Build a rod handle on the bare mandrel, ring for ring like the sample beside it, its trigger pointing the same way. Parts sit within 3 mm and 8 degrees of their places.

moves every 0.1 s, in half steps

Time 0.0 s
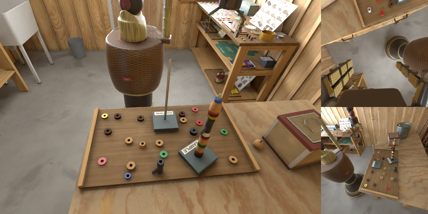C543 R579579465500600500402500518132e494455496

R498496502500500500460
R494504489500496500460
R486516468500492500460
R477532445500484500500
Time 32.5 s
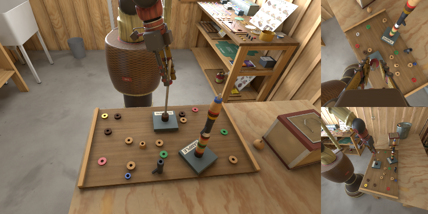C543 R509592381531594489465501406031e471457465

R496598503494502487500
R499600504
R498598502498500498500
R498594502
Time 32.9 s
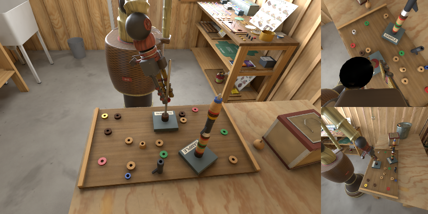C543 R509615381537592487465501406031e472467452

R499590504
R499570504498500500500
R499548504
R498528502
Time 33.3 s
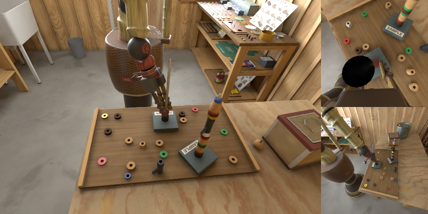C543 R509631381537592487465500406031e474477444

R498518502500500500511
R498506502
R498500502
hold
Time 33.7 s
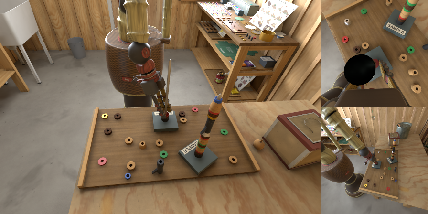C543 R509634381537592487465500406031e474479442

hold
hold
hold
hold
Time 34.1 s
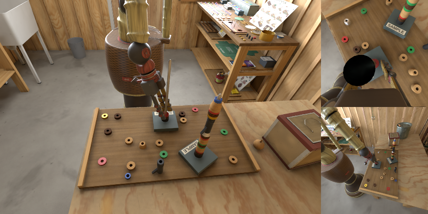C543 R508634381536592487465500406042e474479442

R483482510498500500504
R462468519
R443464526500500502500
R434472523503500508500
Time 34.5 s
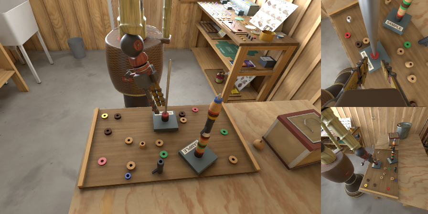C543 R500629385535593486465499406046e470475447

R443482495506500511500
R459490465506500513500
R481498434508500517500
R499504415509500521500
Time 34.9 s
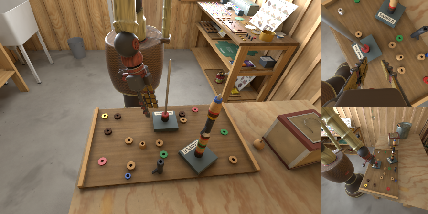C543 R493627375525596491465501406046e468473442

R518512407507500523500
R529518412507500523500
R536524423505500520500
R536526433504500516500
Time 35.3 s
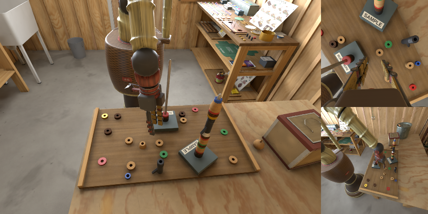C543 R499632356510599497465501406046e477483428

R528522454501500510500
R519514473
R509508491
R501504496
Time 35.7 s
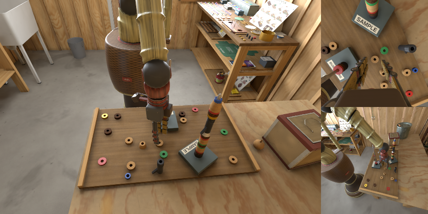C543 R503636351507600498465500406046e482489423

hold
R500498500
hold
hold
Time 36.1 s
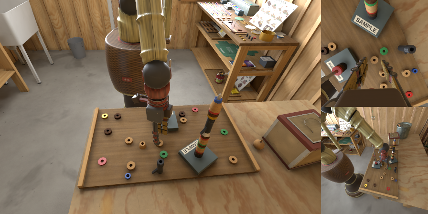C543 R503636350507600497465500406046e482490422

R501512504
R501528504
R501538504
R500536502
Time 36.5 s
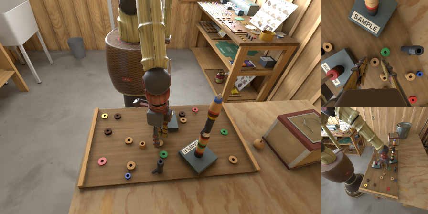C543 R504643351507600498465500406046e483494420

R500524502
R498514502500500500480
R498506502
R498502502
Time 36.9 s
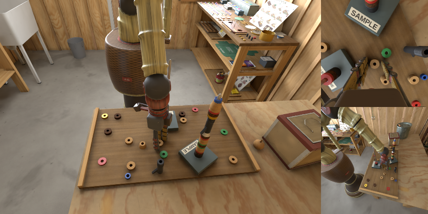C543 R504647350507600498465500406046e483497418

hold
hold
hold
hold
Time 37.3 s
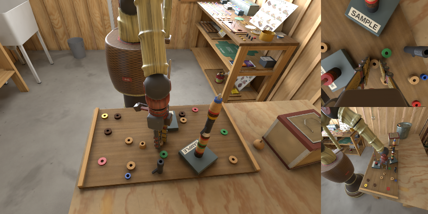C543 R504647351507600498465500406031e484497418

hold
hold
R498498502500500500494
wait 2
R497472504
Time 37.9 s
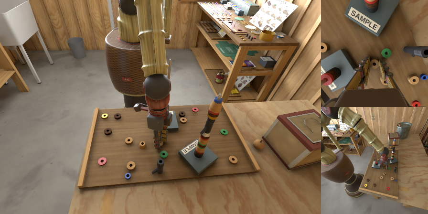C543 R504647350507600498465500406031e483497418

R497444504
R497412506
R495396511
R493388511500500500500
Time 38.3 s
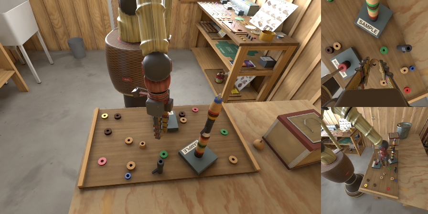C543 R503628352507600497465500406031e482486426

R493390511
R493390511
R494388513
R494390517
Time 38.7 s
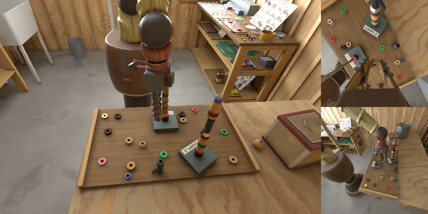C543 R502605354507600497465499406031e478473437

R494390517
R494390519
R497392523
R500392528
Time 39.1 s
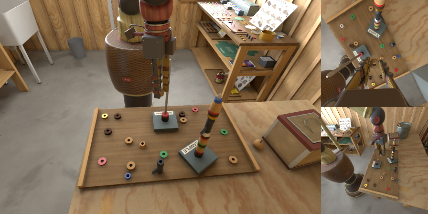C543 R501581358507600497465499406031e476463449

R503394536
R510400547
R518410558
R527426569
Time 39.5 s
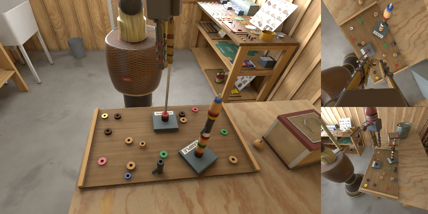C543 R504562369507600497465499406031e474455464

R532442573
R528462559
R520478542
R511490523
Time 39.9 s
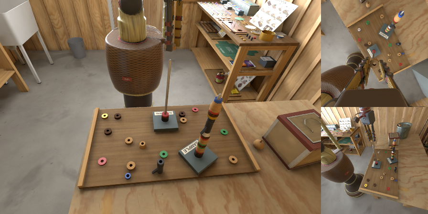C543 R510555380506600497465499406031e473451475

R506492511
hold
hold
hold
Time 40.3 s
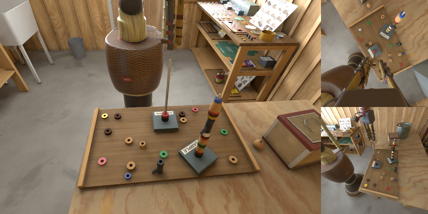C543 R510554380507600498465500406031e473450476

hold
R497522504
R495544505
R494546503
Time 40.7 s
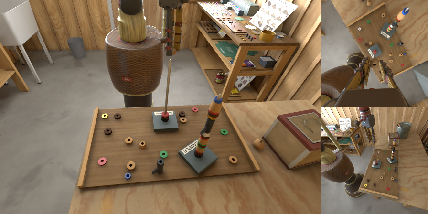C543 R510561381507600498465500406031e473451475

R496534503
R499526504
R499520504
R499520504
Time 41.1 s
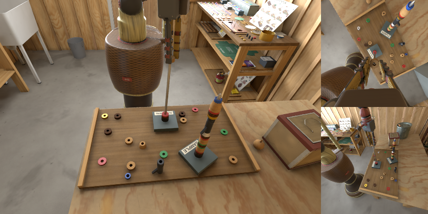C543 R510567381507600497465500406031e474452472

R496524503498500498500
R496540503497500490500
R497558504493500481500
R495580505490500473500
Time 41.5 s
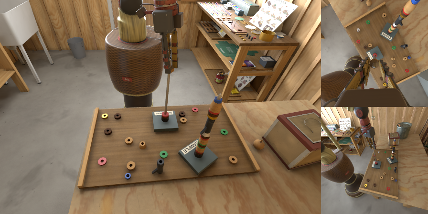C543 R510578381516599495465501406031e473453470

R495594505488500467500
R497602504488500467500e490526453
R497604504488502473500e494532440
R497606504492502485500
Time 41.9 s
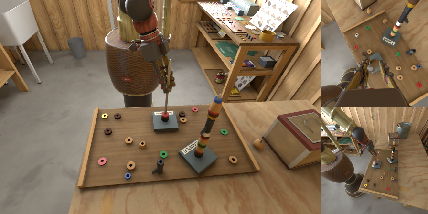C543 R509601381536592487465501406031e471459462

R497608504
R498606502
R499602504
R499582504
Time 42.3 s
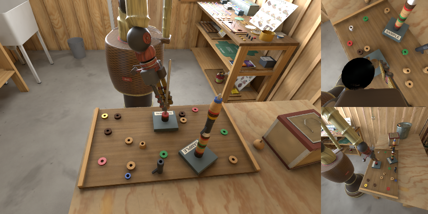C543 R509624381537592487465501406031e473471448

R499558504
R499536504
R499522504500500500511
R498508502
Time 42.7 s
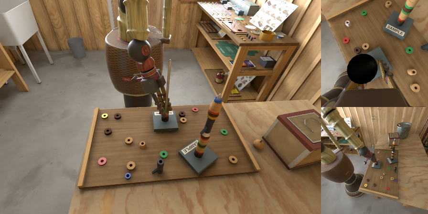C543 R509632381537592486465500406031e474478443

hold
hold
hold
hold
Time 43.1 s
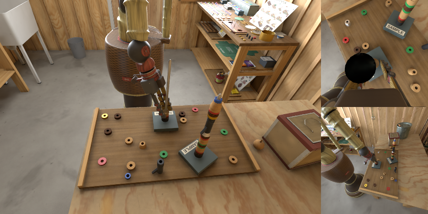C543 R508633381537592487465500406042e474478442

R500496502
hold
hold
hold
R481484511498500500504
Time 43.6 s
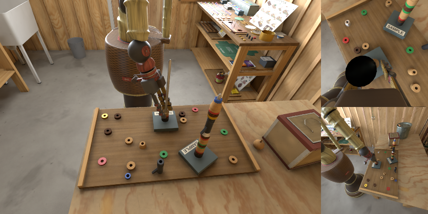C543 R508632382537592487465500406042e474478442

R462470517500500502500
R441468524503500508500
R426476522506500513500
R423486498506500515500
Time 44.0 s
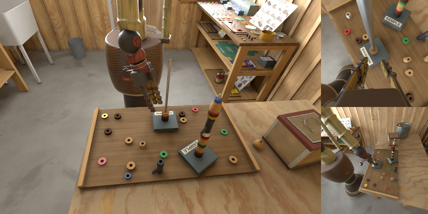C543 R495627385531594488464500407046e469472447

R429494469507500519500
R436506442509498521500
R440512425509500523500
R445518418507500523500
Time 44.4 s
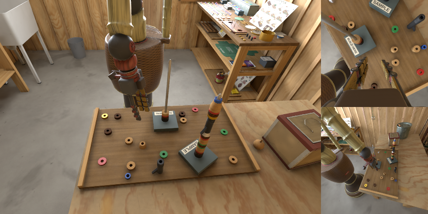C543 R482629372517598494465501406046e467474438

R451520420507500521500
R456524425504500516500
R461524433501500510500
R471520451
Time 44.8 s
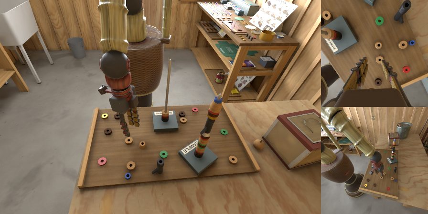C543 R473634356507600498465501406046e466483426

R482514470
R490508487
R495504495
hold
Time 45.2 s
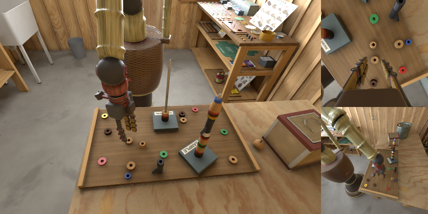C543 R471636353507600498465500406046e465487423

hold
hold
hold
R498512502
R499528504
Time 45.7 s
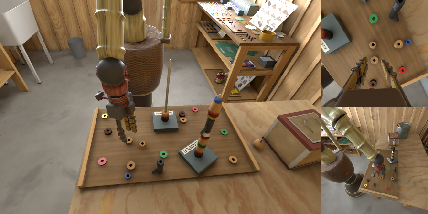C543 R471637353507600498465500406046e465488422

R499538504
R498534502
R498526502
R498516502498500500481
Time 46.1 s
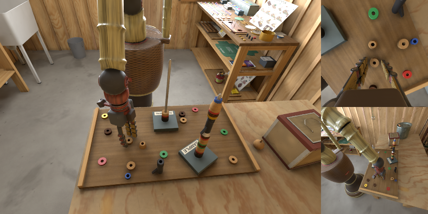C543 R471645353507600498465500406046e465493419

R499508504
R499502504
hold
R498500500500500500500
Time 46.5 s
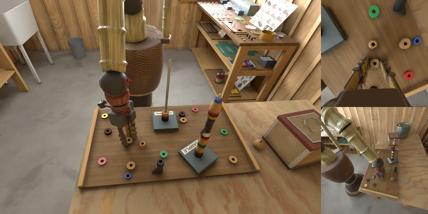C543 R471647353507600498465500406035e465494418

hold
hold
hold
R498498502498500500495
hold
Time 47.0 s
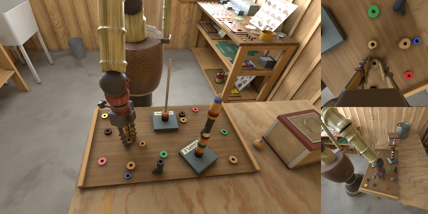C543 R471647353507600497465500406030e465494418

hold
R501476504500500500500
R505448505
R511418511
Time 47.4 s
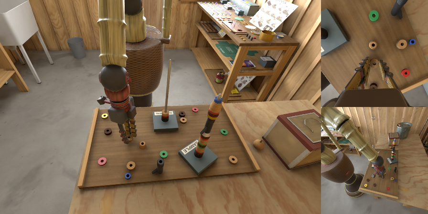C543 R472640353506600497465500406030e465490421

R516404518
R518396518
R518398518
R520398517
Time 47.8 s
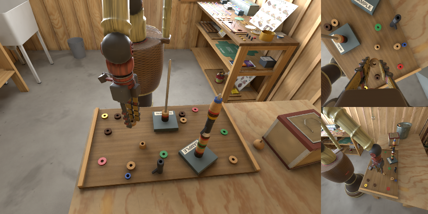C543 R477619357506600497465499406030e467477432

R521398519
R521398519
R521398519
R523398521
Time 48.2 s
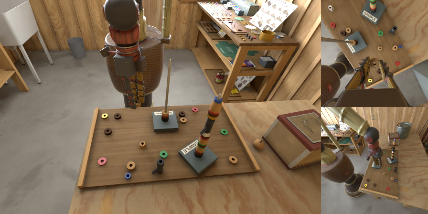C543 R481597361506600497465499406030e468466445

R525400521
R527402523
R531402524
R536404530
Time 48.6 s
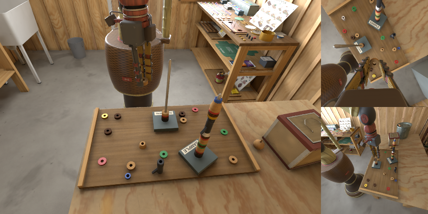C543 R488576366506600497465499406030e470458458

R541410533
R551418538
R558426543
R562440544
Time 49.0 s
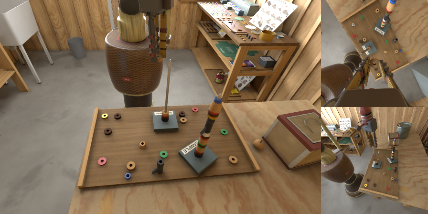C543 R500560374506600497465499406030e471452470

R560452545
R547470534
R531482524
R516492514
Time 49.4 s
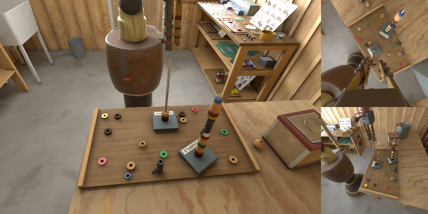C543 R510555380506600497465500406030e473450476

R507494507
hold
hold
R499496504
hold
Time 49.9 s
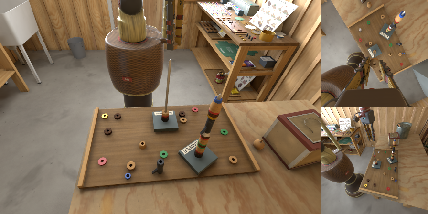C543 R510554381507600498465500406030e473450476

R499500504
R495520505
R493540505
R493544505
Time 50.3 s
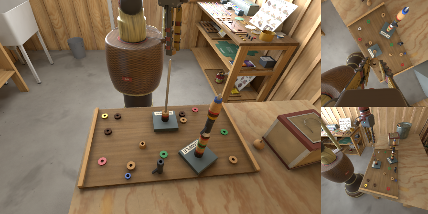C543 R510561381507600498465500406030e473451475

R496534503
R497526504
R497522504
R499520504
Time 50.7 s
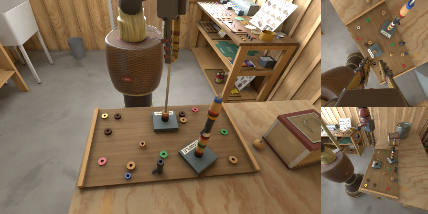C543 R509567381507600497465500406030e474452473

R498522502498500498500
R496536503497500492500
R496552503494500485500
R497574504491500475500
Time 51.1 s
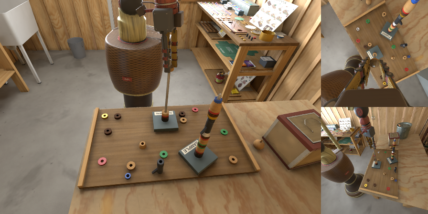C543 R509577381514599495465500406030e474453471

R497588504488500467500
R495598505487500465500
R497602504488500471500
R497604504492500483500
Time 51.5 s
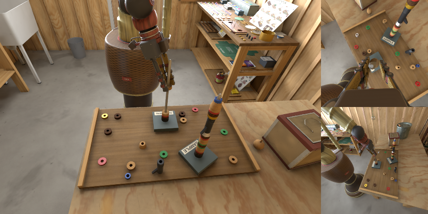C543 R508599381536593487465500406031e471458463

R499604504
R501604504
R501598504
R499580504
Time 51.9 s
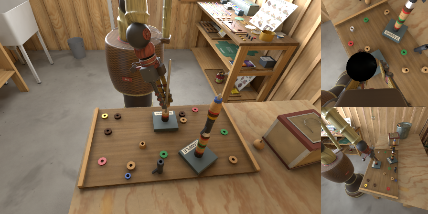C543 R508622382537592487465500406031e472469450

R499558504
R499534504
R499520504500500500511
R498508502
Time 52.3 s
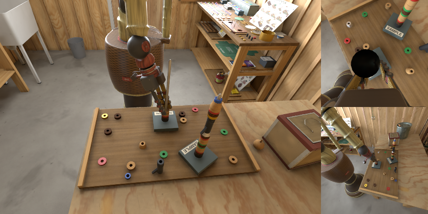C543 R508629382537592486465500406030e473476445

hold
hold
hold
hold
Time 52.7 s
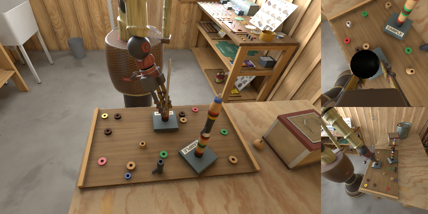C543 R508630382536592486465500406042e473476445

hold
hold
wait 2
R481484511500500500504
R462470519
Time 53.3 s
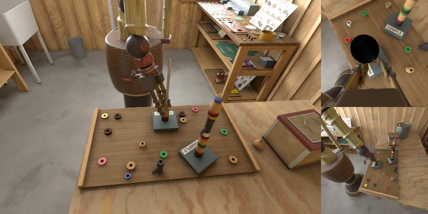C543 R506628383536592486465500406042e473475446

R442468522501502504500
R434476517503502510500
R444488491506502511500
R463496461506502513500
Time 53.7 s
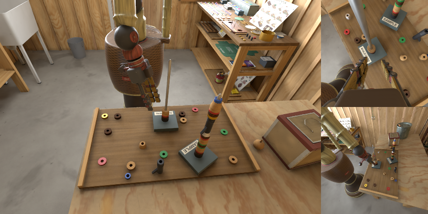C543 R494624383531594488464500407046e468470449

R487506431509504519500
R507510412509504523500
R522514404509506523500
R528516408507506521500
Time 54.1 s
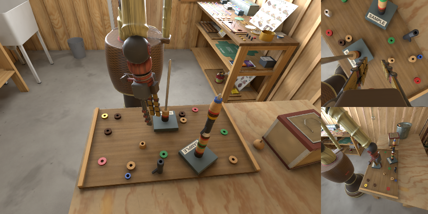C543 R496627363515599494460501408046e473476436

R533520413507506519500
R535524417504504514500
R536526421501504508500
R535526429498504502500
